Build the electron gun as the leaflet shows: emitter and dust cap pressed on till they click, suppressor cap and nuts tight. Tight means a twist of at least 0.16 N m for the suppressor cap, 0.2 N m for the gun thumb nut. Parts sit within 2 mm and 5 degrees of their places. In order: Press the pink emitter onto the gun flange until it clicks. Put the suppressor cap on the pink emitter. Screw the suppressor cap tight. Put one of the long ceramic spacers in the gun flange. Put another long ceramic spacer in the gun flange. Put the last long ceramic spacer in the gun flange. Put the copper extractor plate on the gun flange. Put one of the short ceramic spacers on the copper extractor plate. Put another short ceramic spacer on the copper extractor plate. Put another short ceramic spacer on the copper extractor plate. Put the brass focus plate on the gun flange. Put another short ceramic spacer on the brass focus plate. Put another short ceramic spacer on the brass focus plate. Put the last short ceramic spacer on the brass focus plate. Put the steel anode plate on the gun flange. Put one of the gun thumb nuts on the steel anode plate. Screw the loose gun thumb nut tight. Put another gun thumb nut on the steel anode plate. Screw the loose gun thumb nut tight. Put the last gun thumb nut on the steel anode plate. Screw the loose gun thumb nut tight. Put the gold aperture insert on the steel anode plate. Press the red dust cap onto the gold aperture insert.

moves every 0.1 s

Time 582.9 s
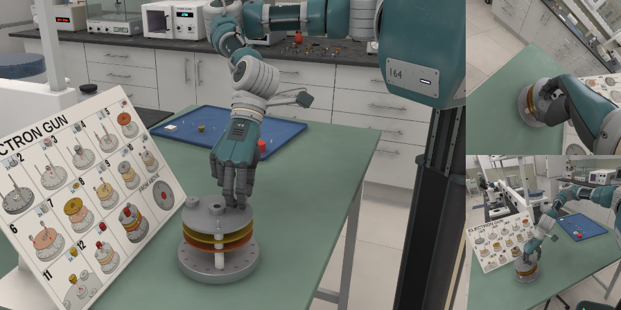C525 R503602429500600499460499408033t515523625i524571625m506571625r490541564l478540557e496538532

hold
Rr500500501
R502499499501496500500i500499500m500499500l501500501e500495499
R502499500501484500500t500501499e499483501
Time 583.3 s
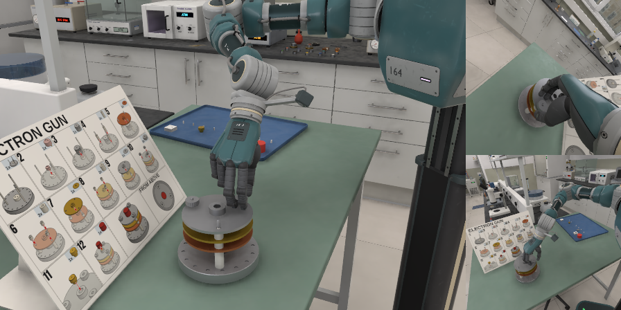C525 R503602429501600500466500406032t515523625i524570625m506570625r490540566l478540559e496537532

R501500501500473501500i500499500
R500499501500469501500
R500498500500468500500l500499501
R500500499500469500500
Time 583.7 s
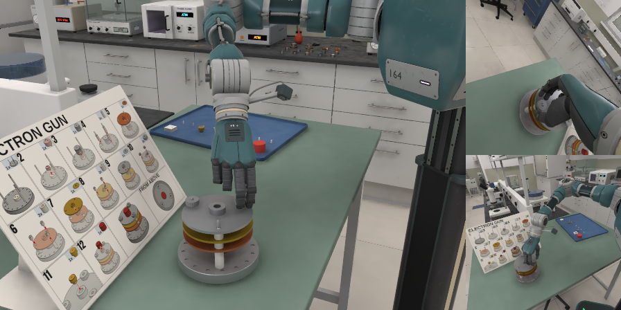C525 R503602430500600501511501401031t515524624i524570625m506570625r490540566l479539559e496530532

R500500499499469501500e500521497
R501500500499473500500e500529497
R502501501499485500500
hold
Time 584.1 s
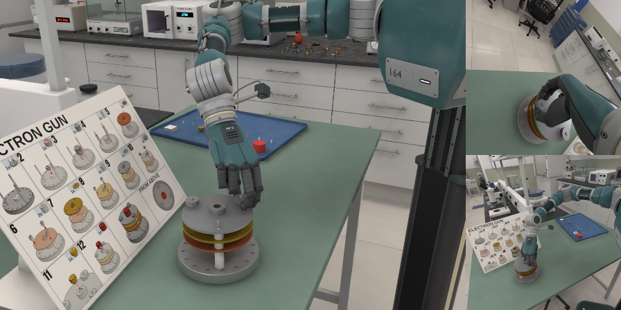C525 R503603430500600499541499409031t515524624i524570625m506570625r490540566l479539560e495538531

hold
hold
Rt500503500i500496500m500496500
hold
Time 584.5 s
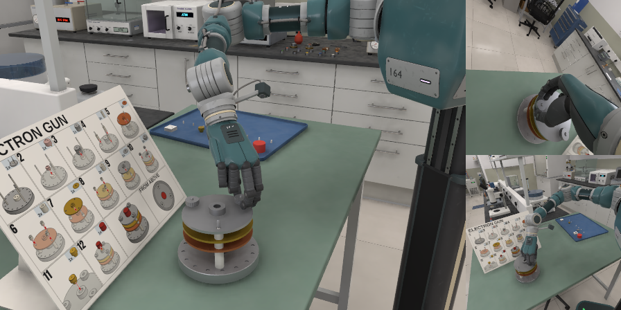C525 R503602430500600499541499409028t515525624i524568625m506568625r490540566l479539560e495538531

Ri500496500m500496500
Rt500503500i500496500m500495500
Rt500498500i500496500
Ri500496500m500495500
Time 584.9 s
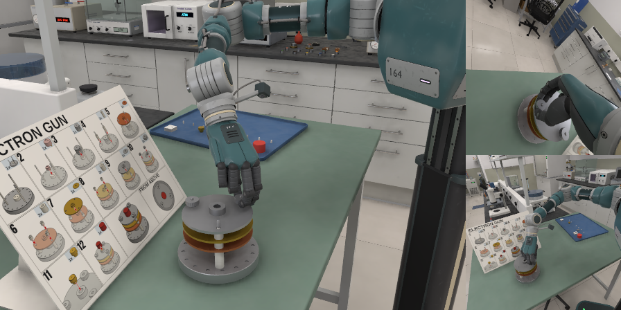C525 R503602430500600499541499409022t515526624i524562625m506562625r490540566l479539560e495538531

Ri500496500m500495500
Ri500496500m500495500
Ri500496500m500501500
Ri500495500
Ri500495500
Rt500503500i499499499m500497499
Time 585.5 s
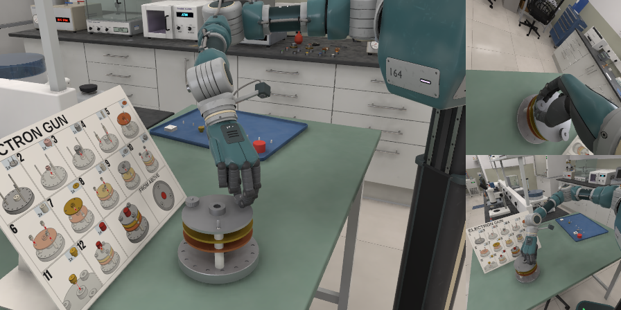C525 R503602430500600499541499409021t515525624i524558626m506562626r490540566l479539560e495538531

Rt501515497i498494497m500491497r500500498l500501498
Rt503526492i497489495m499486494r500500497l501500497
Rt502523493l501501497
Rt502520494m499488495r500500497l501501497
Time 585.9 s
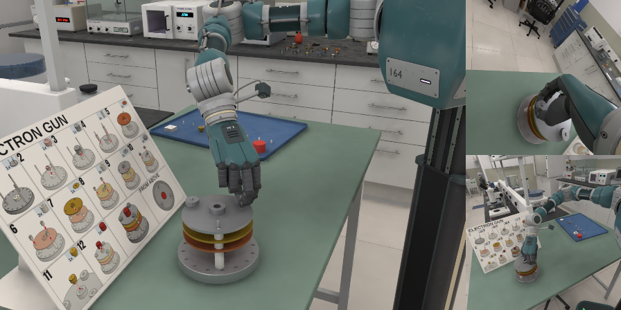C525 R503602430500600499541499409015t515529624i523557625m506560625r490540564l479539557e495538531

Rr500500497
Rt502522492i498488495m500487494l500500498
Rt502526491i498487495m500486494r500500497l500500498
Rt503528489i498485494m500484492l500500498
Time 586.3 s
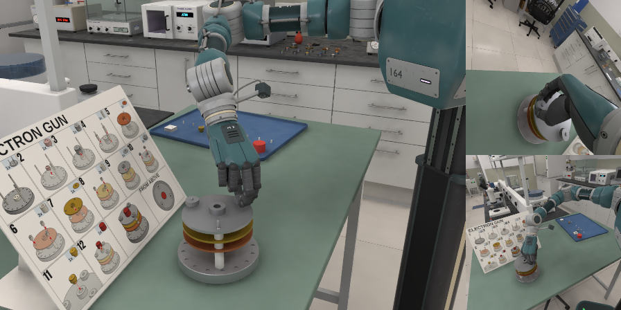C525 R503602430500600499541499409015t515529624i524557625m506560625r490540560l479540554e495538531

Rr500501497l500501498
R501499499501505500500t502526490i497487495m498485493r500501497l500501498
R502500500501518500500t500521493i497490496m497487494l500501498e500486504
R502500500500528500500t500519494i497491497m498488495r500501498l500501498
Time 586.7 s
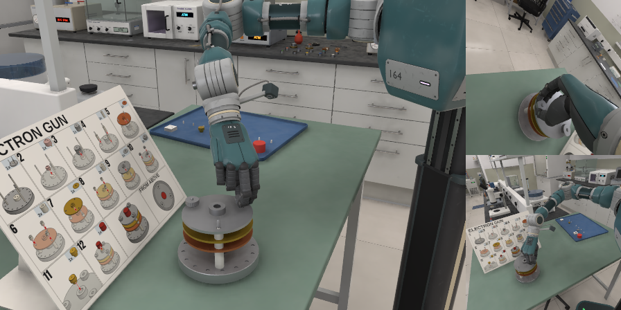C525 R503603430500600500524500403015t513529624i524555625m506561625r490541557l478541552e495535531

R501499500500530500500t503523492i497490496m499486494e501492507
R501499500500519500500t506525491i497489495m499483492r500501499
R501500500500507500500t508528490i497488495m498481491r500502499
hold
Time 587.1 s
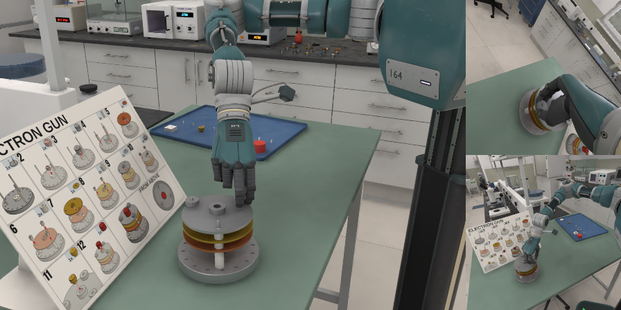C525 R503602430500600500501500400014t511529623i524555625m506561626r490543556l478542551e496533533

Rt509528489
R500499500500502500500
R501499500500508500500
R501499500500514500500
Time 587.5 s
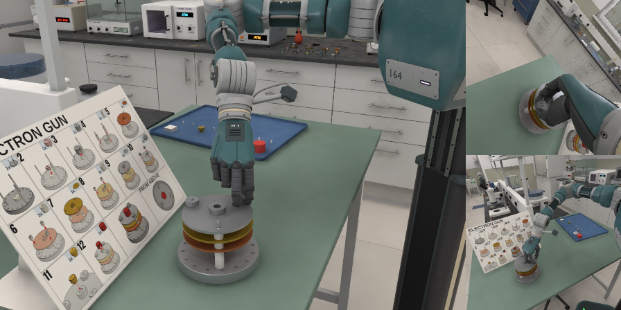C525 R503602430500600499493499400014t511530623i524555625m504561626r490543555l478542551e496533533

R501499500501511500500
hold
R501499500500501500500t510527490i497487494
hold
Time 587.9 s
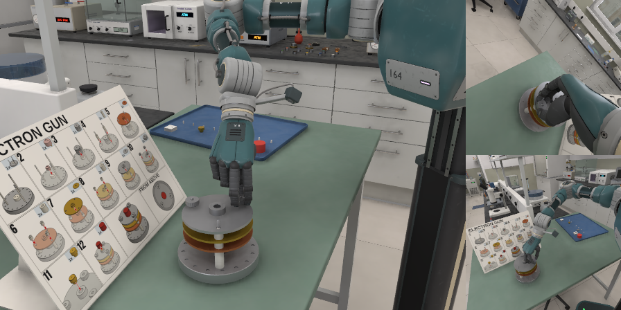C525 R503602430500600499487499401013t511530623i525555625m504561626r490543555l478542551e496534534

R502499500500502500500
R502500500501511500500
R502500500501518500500
R502499500501514500500t511527489i495487494m501482490
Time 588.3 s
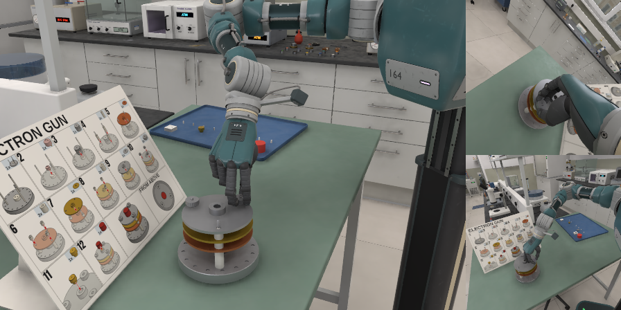C525 R502602430500600500471500404013t511530623i525555625m504561626r490543555l478542551e496536533

hold
hold
hold
R503500500500511500500
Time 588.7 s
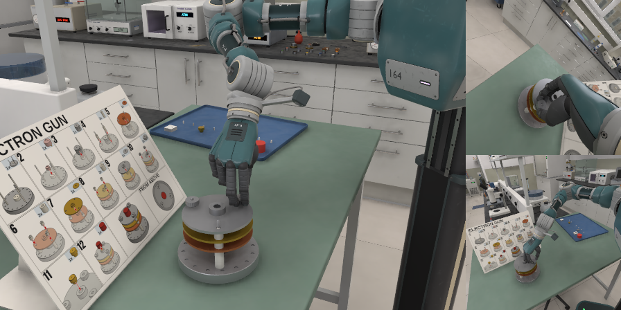C525 R502602429500600500466500406014t511530623i524556625m507562626r490543555l478542551e496536533

R503500500500520500500t513527490m498480490
R502499500500515500500
hold
hold
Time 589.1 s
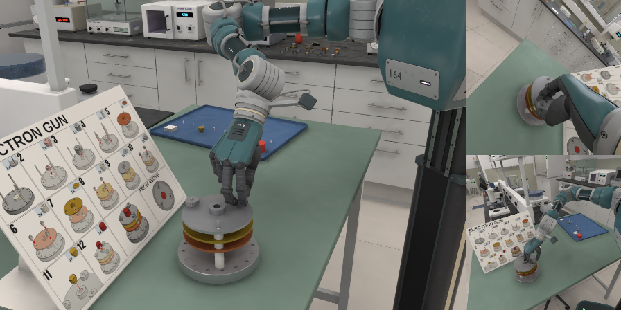C525 R502602429500600499451499413014t512530623i523556625m505561626r490543555l478542551e496539531

R502500501501514500500
R502500501501525499500e498505483
R503500501501519500500
R503500501t513527489i497484493
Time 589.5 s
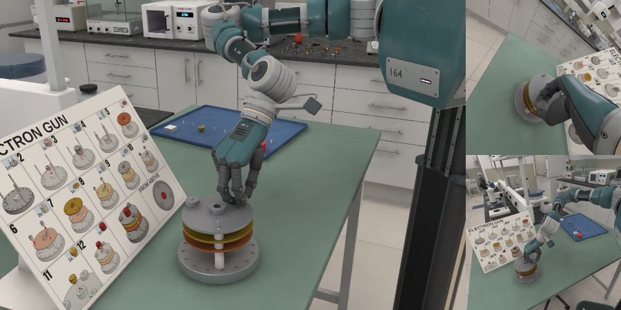C525 R503602429500600499432499427013t516531623i523556625m505562626r490543555l478542551e495540527

hold
Rt502520491m500478488
R502499501500500500500t493514494i497486494m500481491
Rm501482492
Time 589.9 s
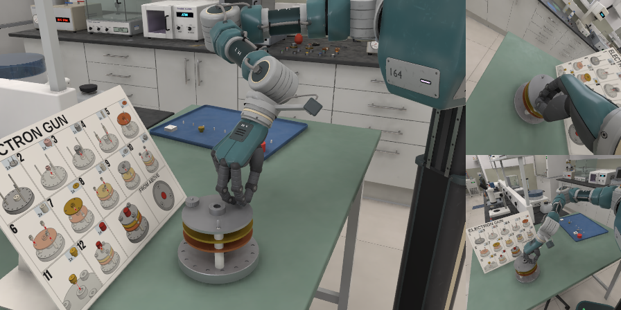C525 R502602428499600499432498427000t526546618i523553624m505559625r490543555l478542551e495540526

hold
Rt493512495i498485494m499481491
Rt493513495i497484494
Rt494514494i497484494m495481491
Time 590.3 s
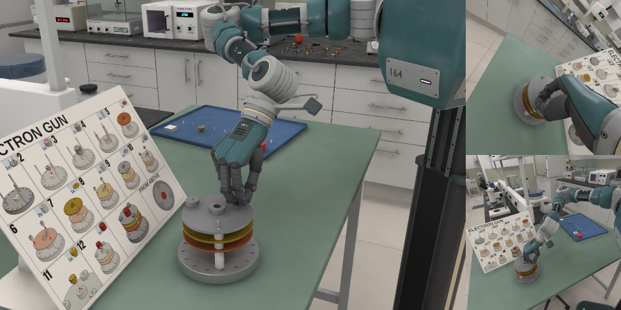C525 R502602428499600498432498427000t525546619i521553625m511558626r490543555l478542551e495540526

Rm494481491
Rt494515492i499483493m494480491
Rt496513493i495485494m494481491r499500500
Rt494502498i496494497m495489494r500499502l501499502
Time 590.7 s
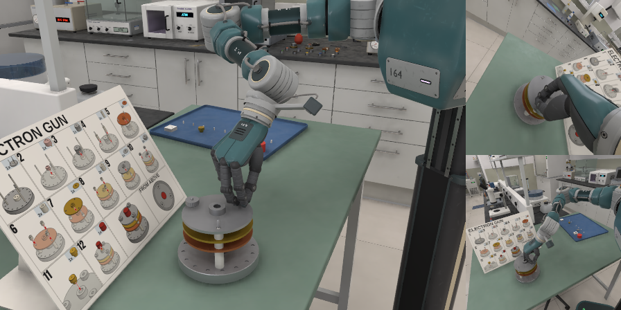C525 R502602428499600498432498427000t525545620i523553626m511557627r490543556l478542551e495540526

Rt491486502i498510500m496504497r500498506l501498505
Rt490476504i502519501m497512499r500496508l501497506
Ri501517502m499512499r500498508l500498507
Rt491480503i500512500m499510499
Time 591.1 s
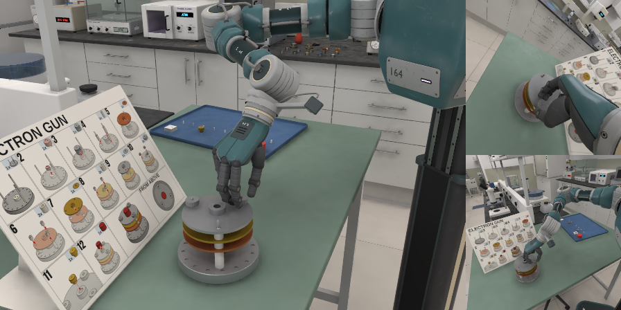C525 R503602430499600499431499427030t516524623i523570627m507569625r490540564l479539558e495540527

Rt496492501m499504499r500500502
Rt499499500i500501499m499500500r500500501
Rt501502501
hold
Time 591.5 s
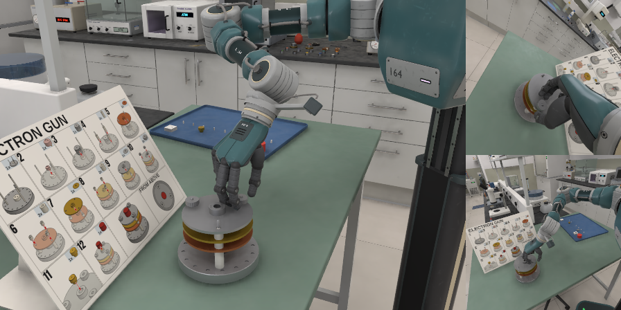C525 R502602429500600499431499427035t514521624i523572626m506571625r490540566l478539559e495540526

R502500500
Rt500501500i500499500
Rt500502500
R501499500501494500500t501500500i500498499
R502499501501476500500t501507499i500495499m500496499r500500499l501501499
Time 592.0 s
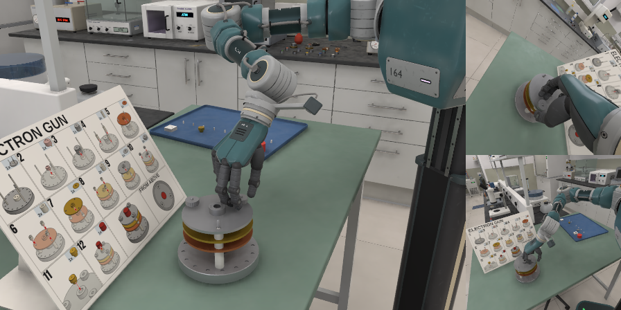C525 R503602429500600500438500421033t515523624i523570625m506571625r490540566l478539560e495540527

R502500502500461500500t501500500i500498500m501500500r500501500l501500500e503478521
R501499502500460500500t500508498i500496499m500496499r500500499l500500499
R501498499499465500500t499498501i500502501m500501501r500500501l500500501
R501499498499467500500t499499501i500502500
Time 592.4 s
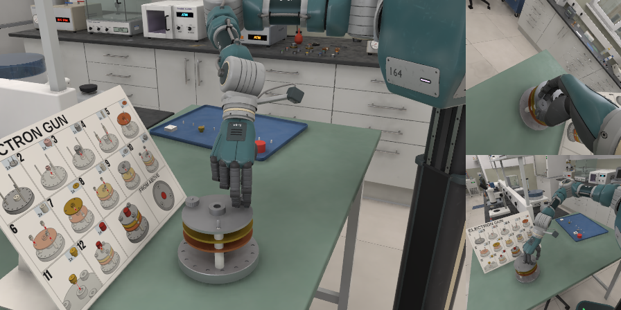C525 R503602430500600500490500400027t515527624i523568625m506568625r490540566l479539559e496532532

R500499499499469500500
R500500499499469500500t500499500
R501500499500469501500e499523495
R502500500500474501500e500529496
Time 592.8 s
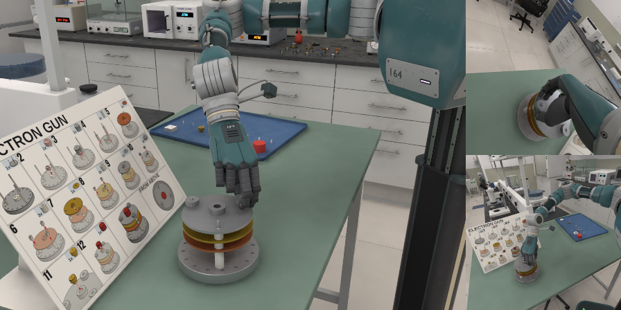C525 R503602430500600500536500407030t515525624i523569625m506569626r490540566l479539560e495534531

R502500500500485500500
hold
hold
hold
Rt500504500i500496500m500495500
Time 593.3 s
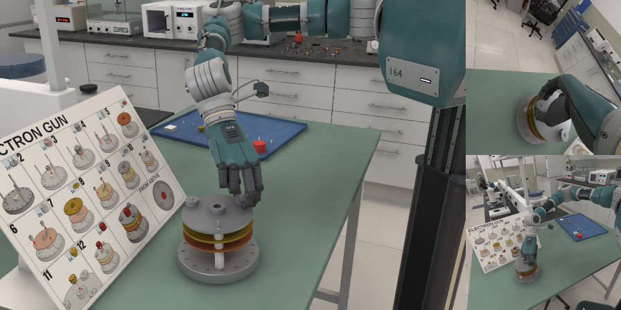C525 R503602430500600500543500410030t515525624i523569625m506569626r490540566l479539560e495538530

Rt500505500i500495500m500494500
hold
Rt500499500i500495500m500494500
Rt500499500i500495500m500494500
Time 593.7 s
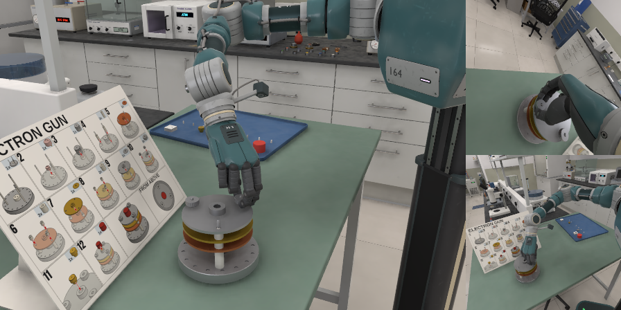C525 R503602430500600500543500410022t515527625i523564625m506563626r490540566l479539560e495538530

Ri500495500m500494500
Ri500495500m500500499
Ri500495500
Ri500495500
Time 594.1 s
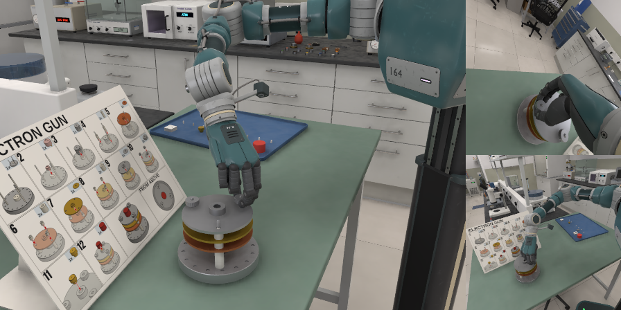C525 R503602429500600500543500410020t515526625i524559626m506562626r490540566l479539560e495538530

Rt500505499i500498499m500497499
Rt501513497i499495498m500493498r500500498l500500498
Rt501516496i498493497m499491497r500500497l501500497
Rt502518495i498492497m499491496
Rt502520494i498490496m499489495r500500497l501501497
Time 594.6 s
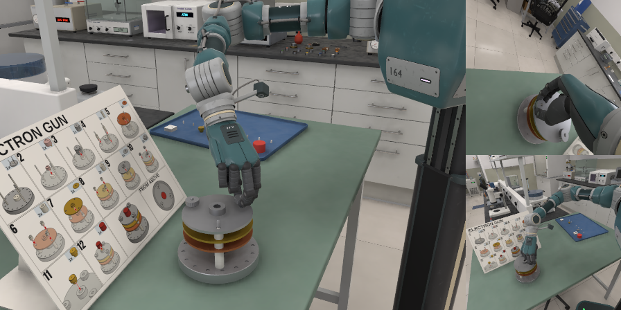C525 R503602430500600500543500410016t515528624i524557625m506561625r490540564l479539557e495538530

Rt502521493r500500497
Ri498490496m500489495l500500498
Rr500500497l500500498
R501499500500505500500l500500498
R501500500500518500500
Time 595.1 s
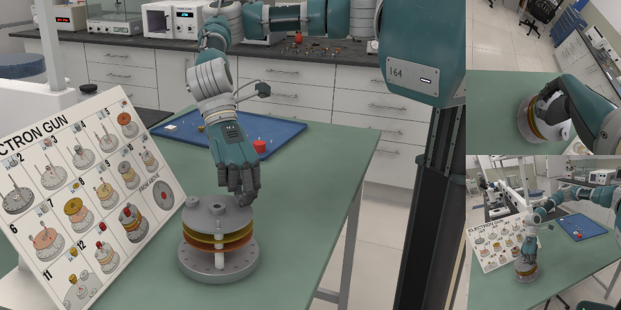C525 R503602430500600500537500407015t515529624i524557625m507561625r490540560l479540554e495538530

R501500500500529500500t502522493m499488495r500501497l500501498
R502499500500531500500t504525491i498489495m499485493
R501499499500520500500t507528490i497487495m498483492l500501498
Rt510529489m498481491r499501499
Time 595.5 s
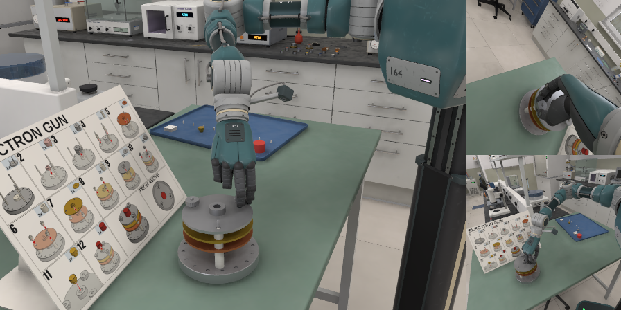C525 R503603430500600500503500400014t509529623i524555625m506562625r490541557l478541552e496534533

Rl500501499
Rt512529489r499501499
R501499500500502500500
R501499500500507500500
R501499500500512500500t513529488r500502499
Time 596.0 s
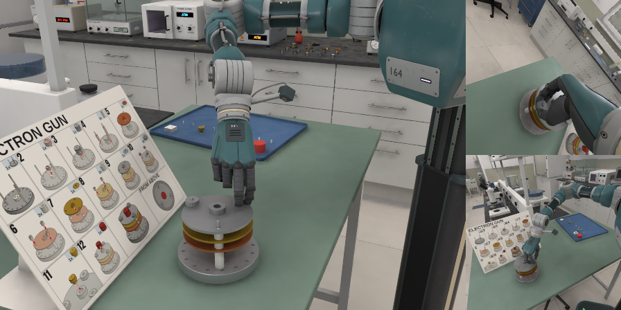C525 R503603430500600500499500400014t509530623i523555625m505561625r490542556l478542551e496535534

R501499500500510500500
Rt515529489
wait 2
Rt509515496i499494498m500490496
Rt500501500i500500501m500499500
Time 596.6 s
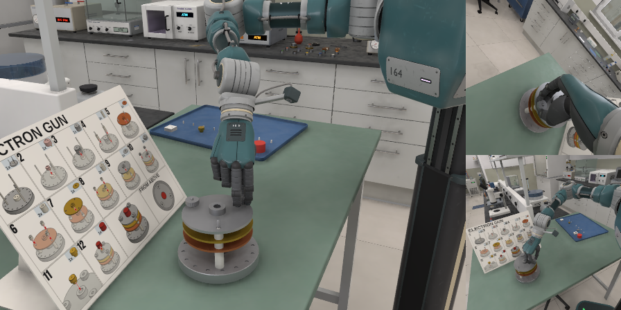C525 R503602430500600499491499400014t508530623i524555625m505562626r490543556l478542551e496535534

Rt500499500i500501500m500501500
Rt500498500i499502500m500501500
R500500499i499502499m500501499
Rt501498500i500503500m500502500
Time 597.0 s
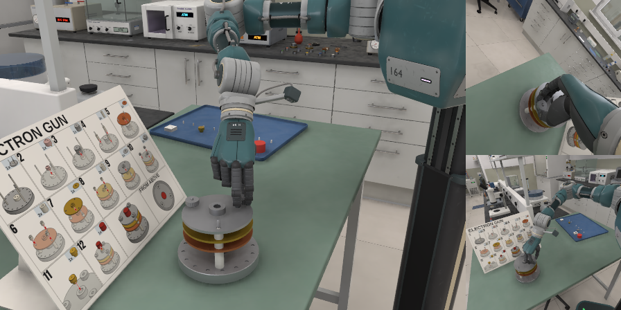C525 R503602430500600499490499400019t507527623i524558625m505564626r490543556l478542551e496535534

Rt504492500i500513500m500508499r500498504l501498502
R501500500t506493500i500514499m500506499l500499503
Rt505496500i500512499m501504499r500498507l501498506
Rt504501501i500503500r500500504l500500504
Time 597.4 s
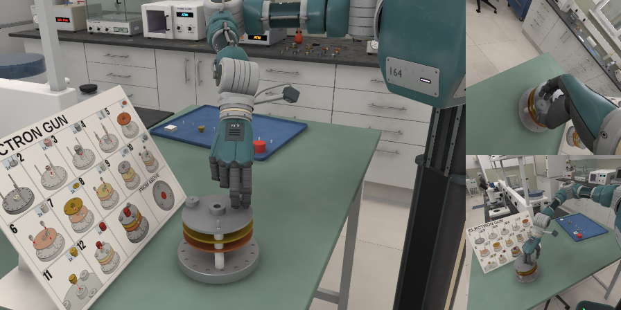C525 R502602430500600499490499400035t513521624i524571625m506570625r490541560l478540554e496535534

Rr500500503l500499502
Rr500500502l500500502
Rr500500502
Rr500500502
Rr500500502l500500501
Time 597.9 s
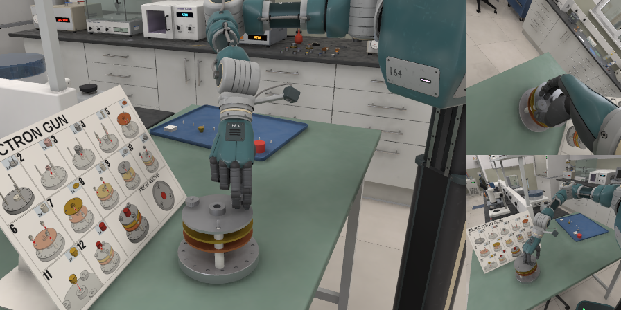C525 R503602430500600500490500400033t515523625i524571625m506570625r490541564l478540558e496535534

R502492500
R502478500r500499501l501500501
R501473511500498500500r500499501
R501478529500494500500
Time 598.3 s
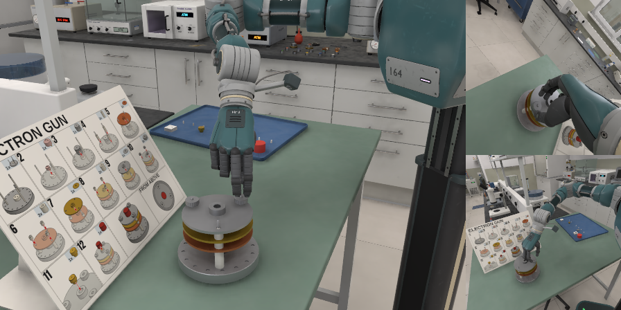C525 R503595431500600500491500400033t515523625i524571625m506570625r490540566l479540559e497532537

R502487544500492500500l500499501
R502494551500491500500
R502499553501490500500
R502501553501490500500
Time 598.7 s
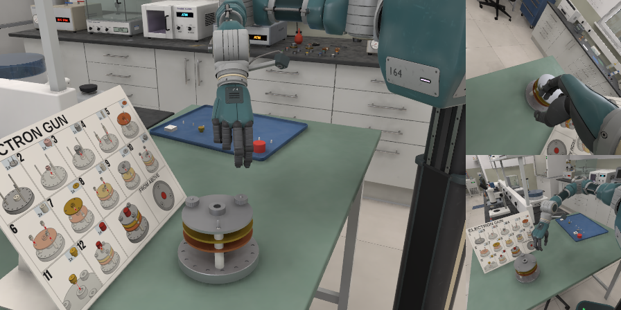C525 R503592453500600499505499400033t515523625i524571625m506570625r490540566l479539560e507531558

R502501553501490500500
R503500554501490500500
R502500554500490500500
R502501554500489500500e539507534
